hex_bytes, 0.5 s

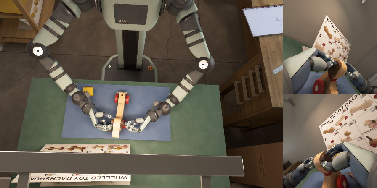R -83 942 178, 99 4 -12, -12 -5 -99, 19, tips 13 22 104, 20 54 105, 4 55 105, -8 36 47. L -12 940 172, -99 -2 10, 10 0 99, 0, tips 13 -45 101, 19 -40 104, 4 -40 103, -8 -36 47. Base. Camera 1065, 6 95 32, 100 -6 0

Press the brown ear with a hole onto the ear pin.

8017FE803800800800BD37D96768998218B58358068C985080080080082A87258E7E675483FBB77D2A568CD85162086980D68386180080884B800800800
